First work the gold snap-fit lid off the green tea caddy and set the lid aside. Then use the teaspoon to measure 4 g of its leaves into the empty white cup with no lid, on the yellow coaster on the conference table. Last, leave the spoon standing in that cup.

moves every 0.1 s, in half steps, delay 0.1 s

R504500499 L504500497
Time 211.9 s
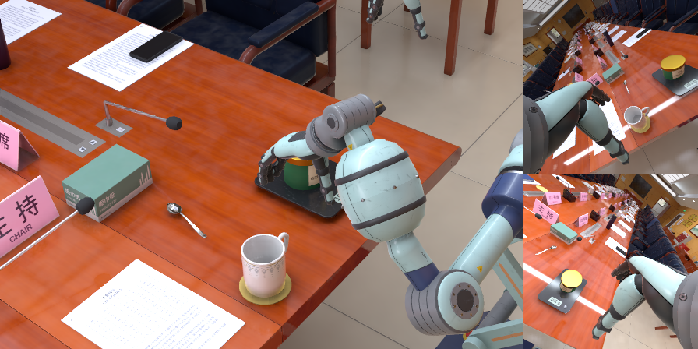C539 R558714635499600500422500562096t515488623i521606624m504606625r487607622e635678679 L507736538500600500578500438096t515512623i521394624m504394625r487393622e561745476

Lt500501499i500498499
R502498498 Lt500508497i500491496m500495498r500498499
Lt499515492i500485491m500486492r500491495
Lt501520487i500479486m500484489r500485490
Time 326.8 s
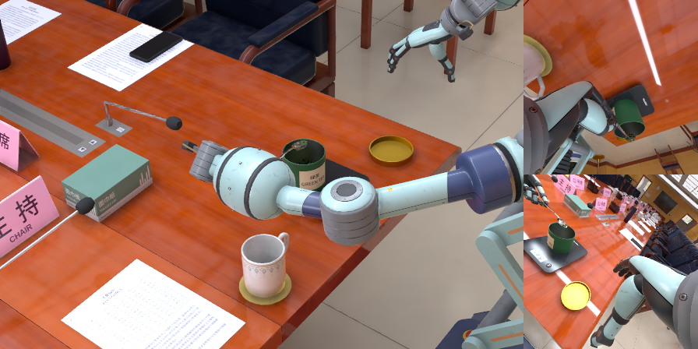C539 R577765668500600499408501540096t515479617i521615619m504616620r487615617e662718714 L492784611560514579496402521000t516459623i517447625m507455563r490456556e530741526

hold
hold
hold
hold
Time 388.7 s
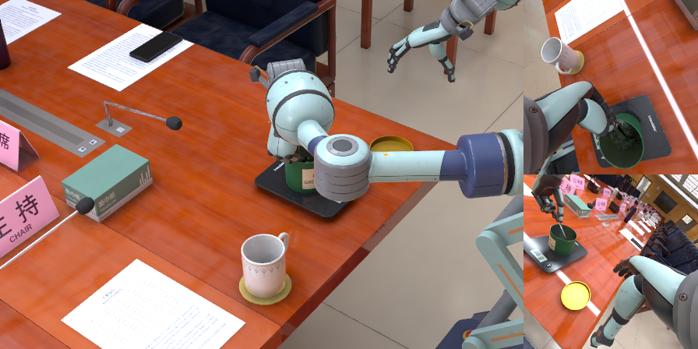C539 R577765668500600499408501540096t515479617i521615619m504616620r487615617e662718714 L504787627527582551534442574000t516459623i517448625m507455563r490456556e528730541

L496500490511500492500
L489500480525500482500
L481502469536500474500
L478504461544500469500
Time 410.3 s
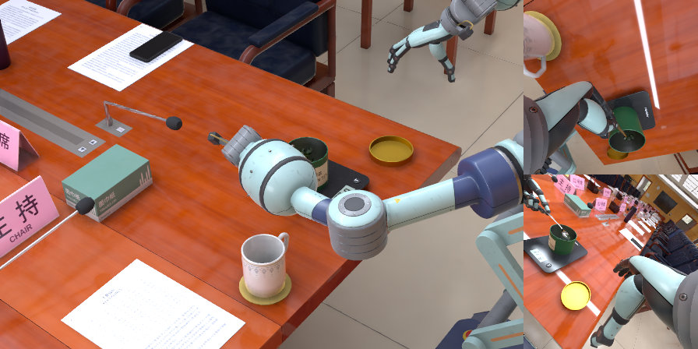C539 R577765668500600499408501540096t515479617i521615619m504616620r487615617e662719714 L498788615543532584502406535000t516460624i517448625m507455563r490456556e532741517

L480486489518518487500
L476484490520524485500
L481484493518524485500
L491488495513514490500
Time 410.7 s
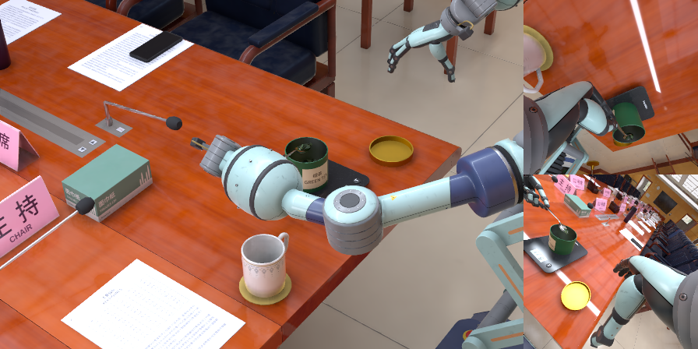C539 R577765668500600499408501540096t515479617i521615619m504616620r487615617e662719714 L494785613555520581498403525000t516460624i517448625m507455563r490456556e531743523

L502494498
hold
hold
hold
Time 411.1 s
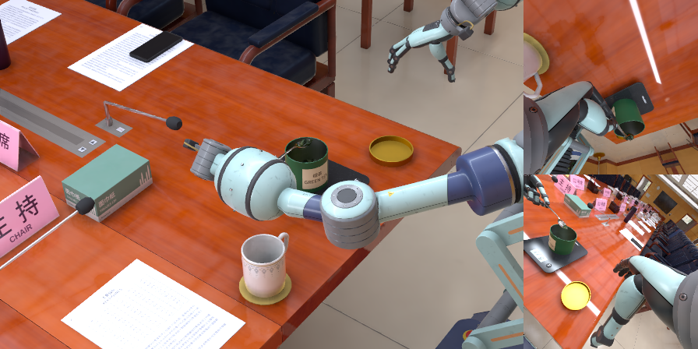C539 R577765668500600499408501540096t515479617i521615619m504616620r487615617e662719714 L493783613561513578495402520000t516460624i517448625m507455563r490456556e530744527

hold
hold
hold
hold
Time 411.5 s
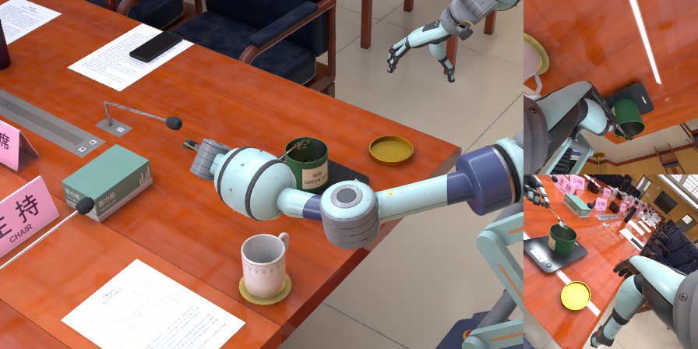C539 R577765668500600499408501540096t515479617i521615619m504616620r487615617e662719714 L493783613561513578495402520000t516460624i517448625m507455563r490456556e530744527

hold
L499498466500496502500
L493498430500492502500
L488496411500490500500
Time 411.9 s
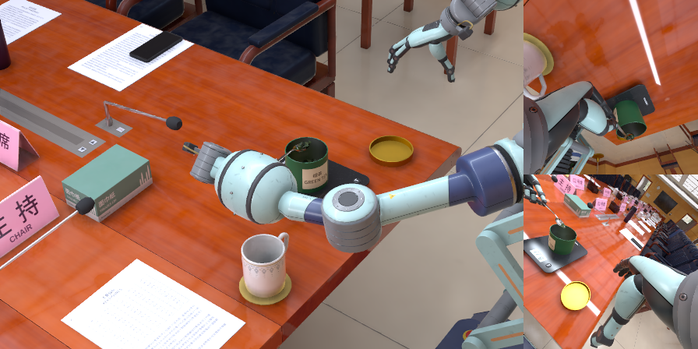C539 R577765668500600499408501540096t515479617i521615619m504616620r487615617e662719714 L492783608559514580495402520000t516460624i517448625m507455563r490456556e531744525

L487496407500490500500
L488496409500490500500
L490498410500490500500e510490472
L490496408500488500500e508490474
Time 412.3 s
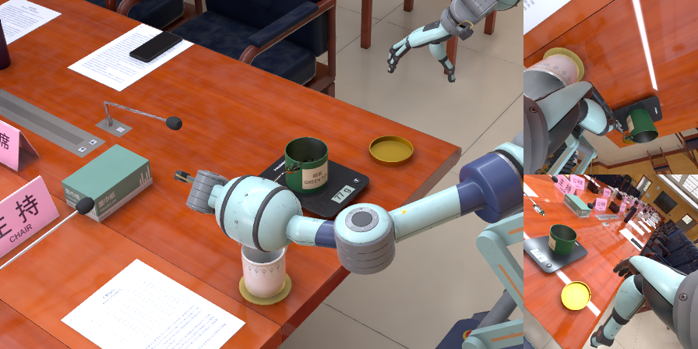C539 R577765668500600499408501540096t515479617i521615619m504616620r487615617e662719714 L488783589552514584494402520000t516460624i517448625m507455563r490456556e535743511

L487494407500488500500
L490498408500490500500
L490498410500490500500
L490498410500490500500
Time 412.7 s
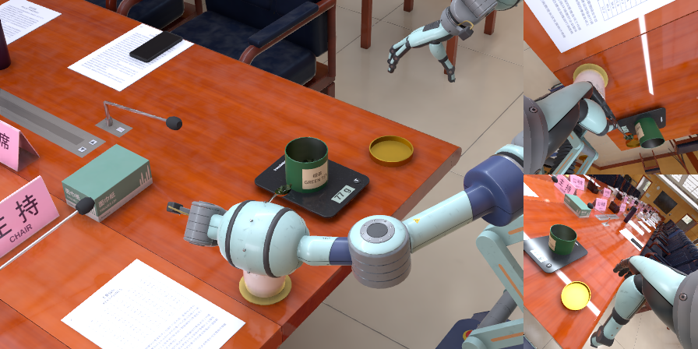C539 R577765668500600499408501540096t515479617i521615619m504616620r487615617e662719714 L484783569545514588492402520000t516460624i517448625m507455563r490456556e540740500

L488496411500490502500
L490496410498490500500
L490496410498488500500
L490498412500488500500
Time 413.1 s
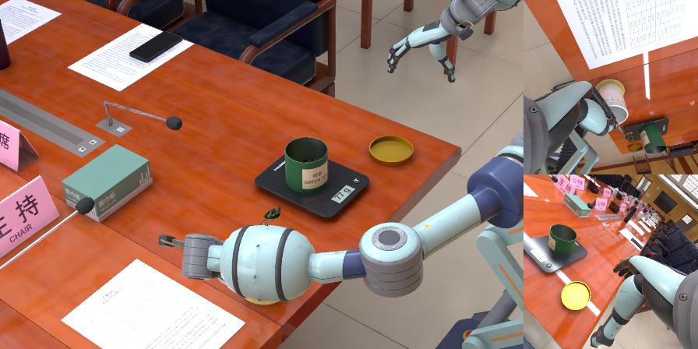C539 R577765668500600499408501540096t515479617i521615619m504616620r487615617e662719714 L481782549537515592491402520000t516460624i517448625m507455563r490456556e543739493

L493496416498490502500t502481492
L494488436491496505500
L494478460481500511500
L496470488472504516500
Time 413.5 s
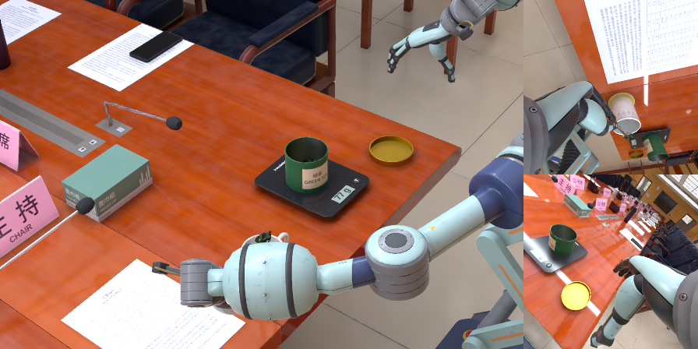C539 R577765668500600499408501540096t515479617i521615619m504616620r487615617e662719714 L478781533532520593492403524000t515460624i517448625m507455563r490456556e545737490

L499466506467508519500
L500466516467510519500
L503468518469508519500
L505472519468508517500
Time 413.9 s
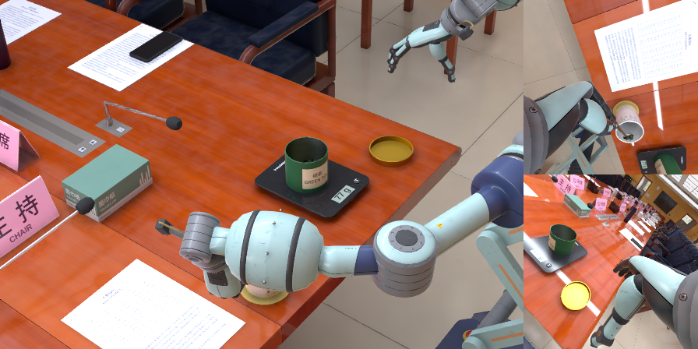C539 R577765668500600499408501540096t515479617i521615619m504616620r487615617e662719714 L477775534532546583508412547000t515460624i517448625m507455563r490456556e547733488

L505472521466508517500
L508472527467508519500
L511474529467510519500
L513476528469510519500
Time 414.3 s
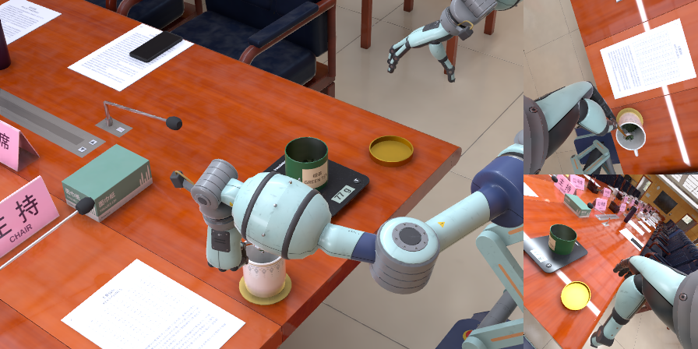C539 R577765668500600499408501540096t515479617i521615619m504616620r487615617e662719714 L477770539528570566523429566000t515460624i517448625m507455563r490456556e547731488

Re496508501 L515478528471508521500e480492525
L516478526471508523500
L518478525471510525500
L520482527471510525500
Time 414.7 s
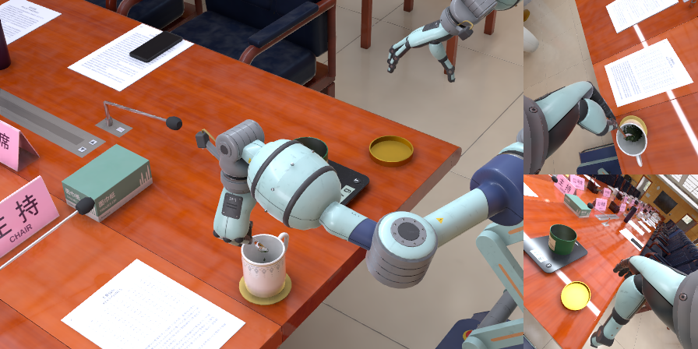C539 R577765668500600499408501540096t515479617i521615619m504616620r487615617e662719715 L480766544518587545538451578000t515460624i517448625m507455563r490456556e546729489

L522484527471508525500
L522488527473508524500
L525492529473510524500
L527494528471510525500
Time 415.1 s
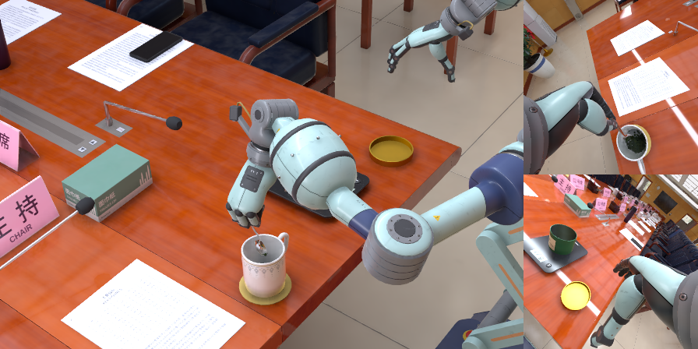C539 R577765668500600499408501540096t515479617i521615619m504616620r487615617e662719714 L483763550502597525551478583000t515460624i517448625m507455563r490456556e545729491

L527498528471508525500
Re496508501 L524500525475508522500e476494538
L524502523479508520500e479480536
L517500516486504512500e482478529
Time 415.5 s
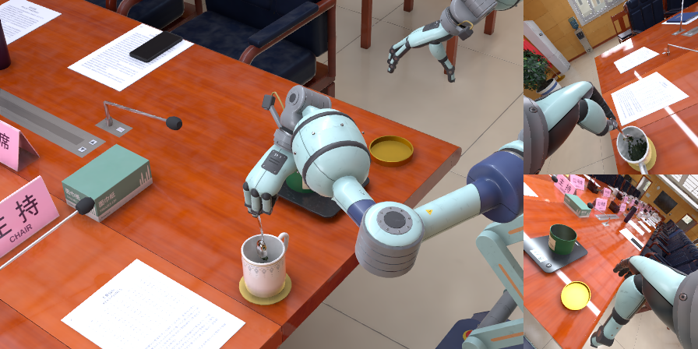C539 R577765668500600499408501540096t515479617i521615619m504616620r487615617e662719715 L488763555485599505558505581000t515460624i517448625m507455563r490456556e542729494

Le484486527
L496488490505500493500
L485472480516500483500
L478464473523500476500t503481492i503518492
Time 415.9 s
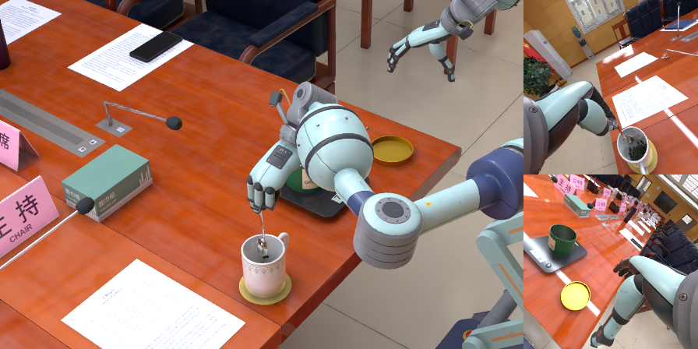C539 R577765668500600499408501540096t515479617i521615619m504616620r487615617e662718715 L488762555485599504559506580000t515460624i517448625m507455563r490456556e542726496

L473460472526500474500
L478468491526502474500
L487482518524502474500
L494494550521502477500
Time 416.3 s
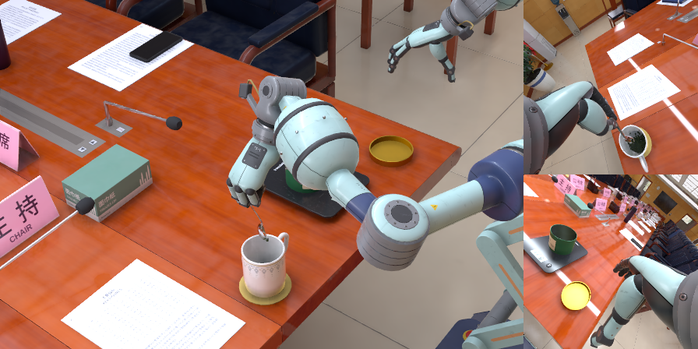C539 R577765668500600499408501540096t515479617i521615619m504616620r487615617e662719715 L483754553505597523558479579000t515459623i519448625m507455563r490456556e543724493

L501504571519504479500
L506510580515504479500
L511512581513502482500e463488577
L515512585512502484500t505482493i501519491e467494576
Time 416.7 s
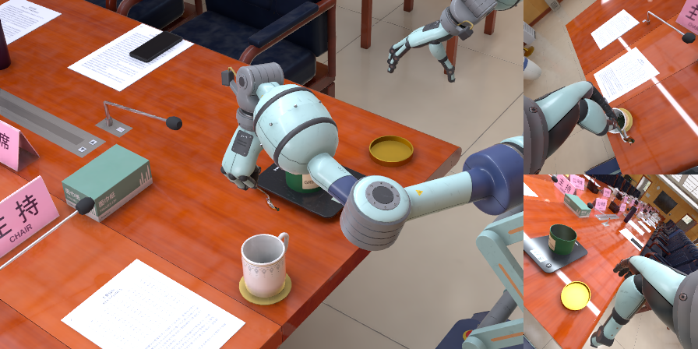C539 R577765668500600499408501540096t515479617i521615619m504616620r487615617e662719715 L484756570522591534554459573000t515459623i519448625m507455563r490456556e538723503

L518508586510502488500e468498580
L524508591507502491500e472498581
L529506593503502495500t505481492i503518492
L533504596
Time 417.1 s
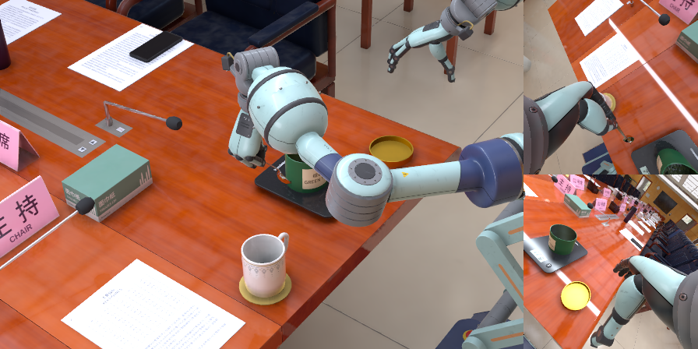C539 R577765668500600499408501540096t515479617i521615619m504616620r487615617e662719714 L489758590531587539551450570000t516459624i517448625m507455563r490456556e532721516

L538500597498502502500
L541502595497502505500
L541508595495502507500e491480601
L536524577493500509500e497480585
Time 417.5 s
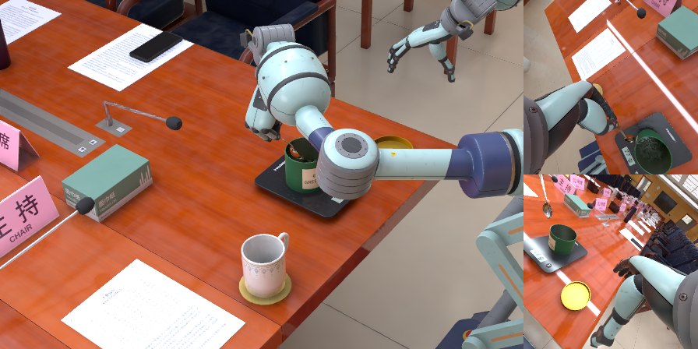C539 R577765668500600499408501540096t515479617i521615619m504616620r487615617e662719714 L496759611530588537553453570000t516459624i519448625m507455563r490456556e529721532

L529542546492500511500
L523560521490500514500
L518566509490500514500
L515560506491500509500
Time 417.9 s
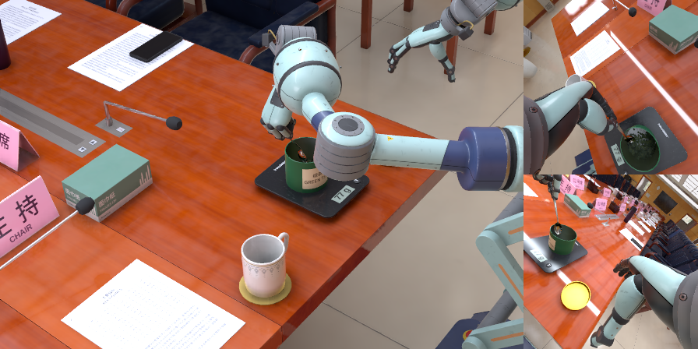C539 R577765668500600499408501540096t515479617i521615619m504616620r487615617e662719714 L502770621521593530557463573000t516459624i519448625m507455563r490456556e528719542

L515548506495500505500
L513536504502500500500
L509528503507500493500
L504522499512500486500
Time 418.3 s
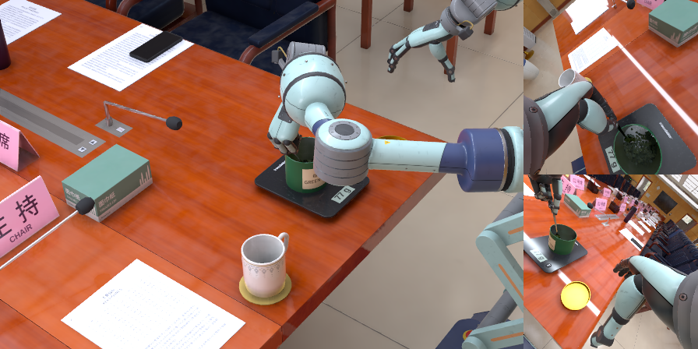C539 R577765668500600499408501540096t515479617i521615619m504616620r487615617e662719714 L504781622519594529558466574000t516459624i519448625m507455563r490456556e528724544

L502518498517500481500e498516502
L502514498517500481500e500514498
L504512499516500483500e499522504
L506514501514500486500
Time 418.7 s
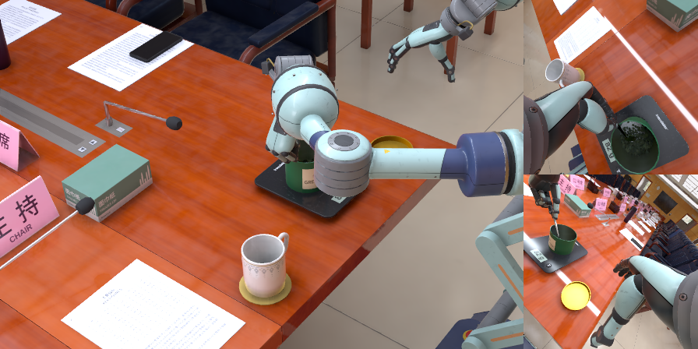C539 R577765668500600499408501540096t515479617i521615619m504616620r487615617e662719714 L505785623531587539552450569000t516459624i519448625m507455563r490456556e528727541

L506512501514500486500
L506510499510500488500
hold
L497498492509500493500
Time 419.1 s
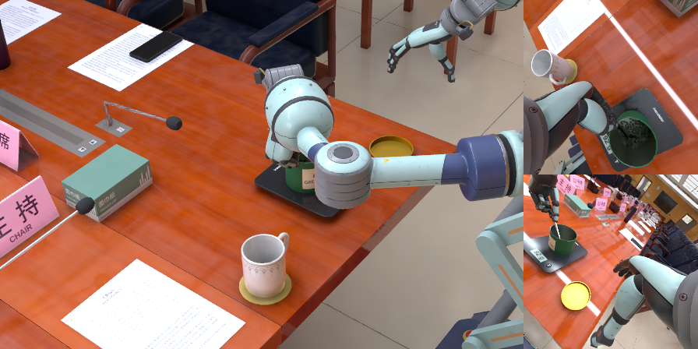C539 R577765668500600499408501540096t515479617i521615619m504616620r487615617e662719714 L505787624539580546547440565000t516459624i519448625m507455563r490456556e528731538

L487494484517500481500
L476496475528500469500
L469500472535500462500
L467506471538500458500t505481492i501519491
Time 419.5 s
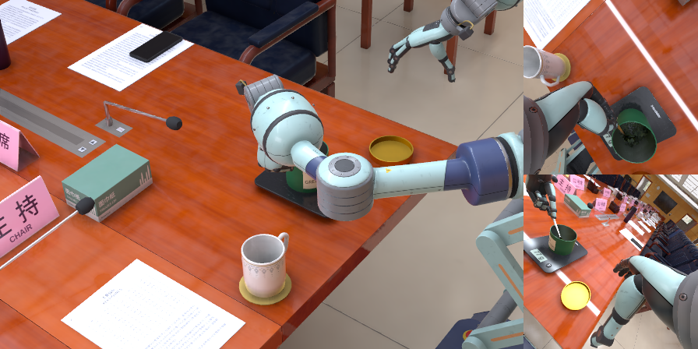C539 R577765668500600499408501540096t515479617i521615619m504616620r487615617e662719714 L502786621552564557535424554000t516459624i519448625m507455563r490456556e528734533

L466512477538500458500
L475512484530500469500
L493506491
hold
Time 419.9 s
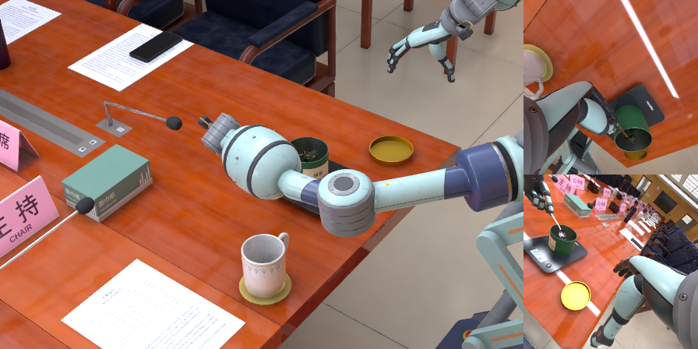C539 R577765668500600499408501540096t515479617i521615619m504616620r487615617e662719714 L495787617565534568513407534000t517459624i520448625m507455563r490456556e529742532

hold
hold
hold
hold
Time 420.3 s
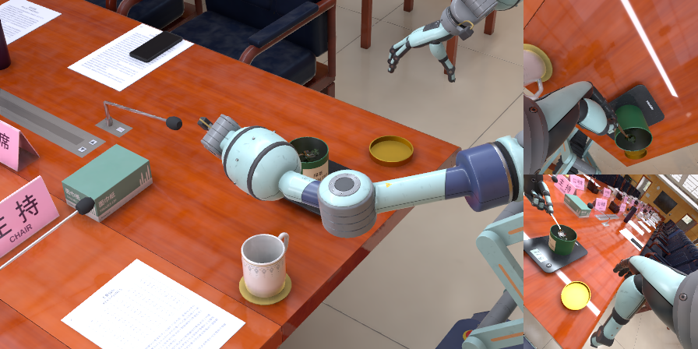C539 R577765668500600499408501540096t515479617i521615619m504616620r487615617e662719714 L496787617565534568513407534000t517459624i520448625m507455563r490456556e529742532

L496492488509494491500
L491484479517488481500
L488482476519486481500
L491484479518488483500
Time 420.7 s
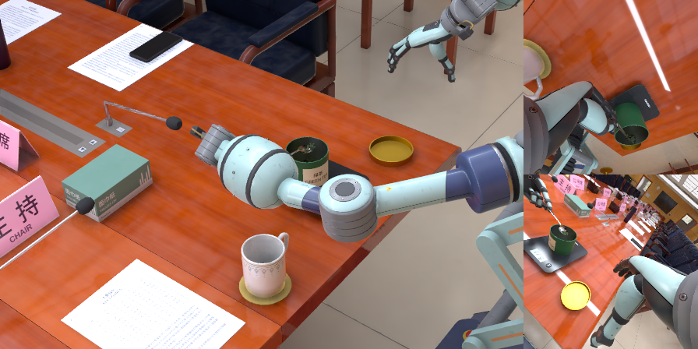C539 R577765668500600499408501540096t515479617i521615619m504616620r487615617e662719714 L494785615563522574503404527000t517459624i520448625m507455563r490456556e529743530

L498490486513492490500
Lt506481492i501519490
hold
hold
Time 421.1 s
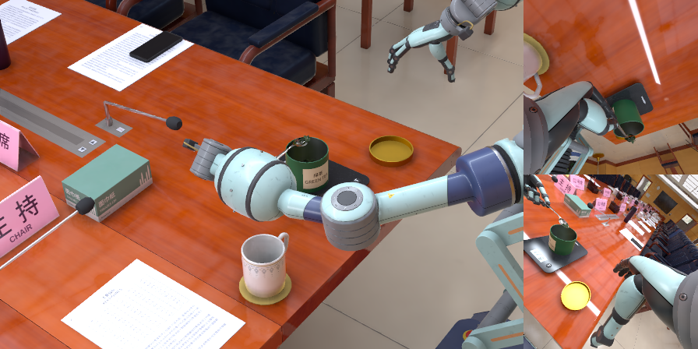C539 R577765668500600499408501540096t515479617i521615619m504616620r487615617e662719714 L492783613560513579495402520000t517459624i518448625m507455563r490456556e530745527

Li503517493
hold
Lt501481492
Li502519491
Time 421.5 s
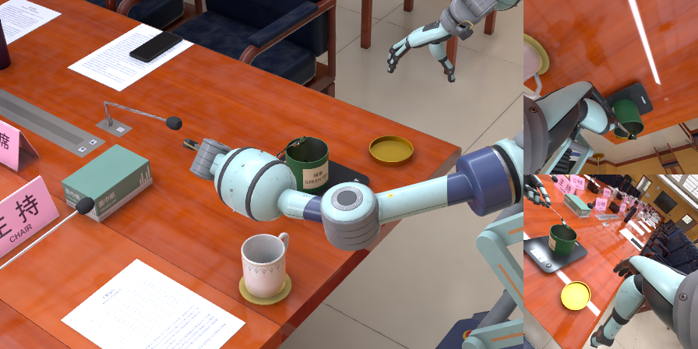C539 R577765668500600499408501540096t515479617i521615619m504616620r487615617e662719714 L492783613560513579495402520000t521459624i519447625m507455563r490456556e530745527

hold
hold
Li504517492
hold
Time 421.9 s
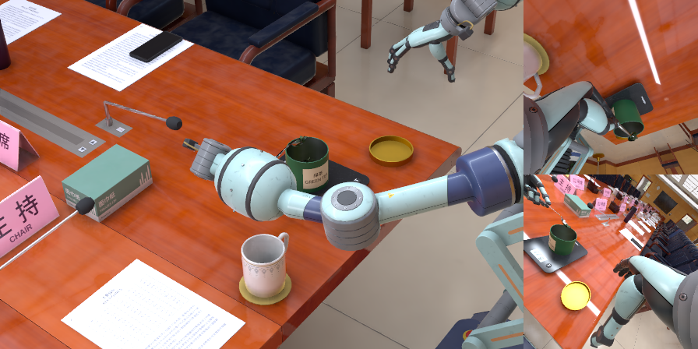C539 R577765668500600499408501540096t515479617i521615619m504616620r487615617e662719714 L492783613560513579495402520000t520459624i517448625m507455563r490456556e530745527

hold
Lt500482492
hold
hold
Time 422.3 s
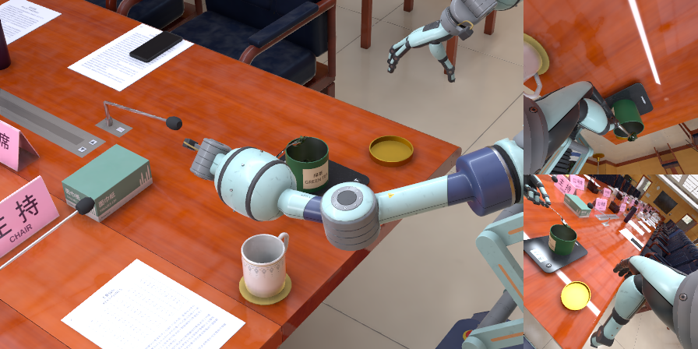C539 R577765668500600499408501540096t515479617i521615619m504616620r487615617e662719714 L492783613560513579495402520000t519459624i516448625m507455563r490456556e530745527

hold
hold
hold
Lt499482492i503518491
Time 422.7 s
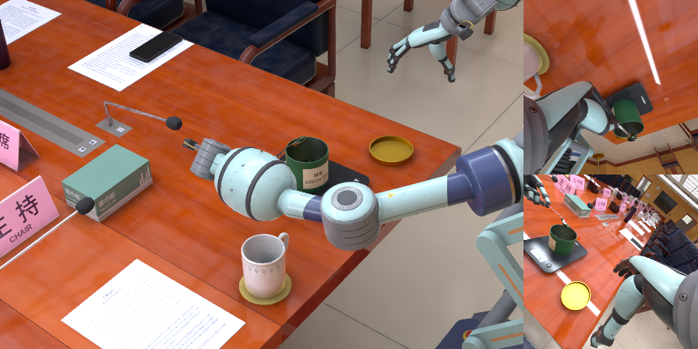C539 R577765668500600499408501540096t515479617i521615619m504616620r487615617e662719714 L492783613560513579495402520000t519459624i516448625m507455563r490456556e530745527

hold
hold
hold
hold
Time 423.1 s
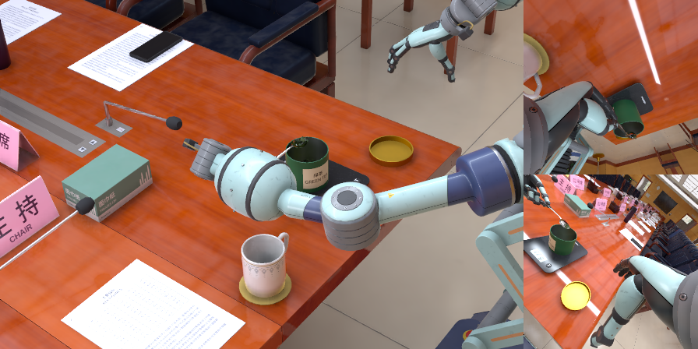C539 R577765668500600499408501540096t515479617i521615619m504616620r487615617e662719714 L492783613560513579495402520000t517459624i521448625m507455563r490456556e530745527

hold
Lt504482492i499518491
hold
Lt509483493
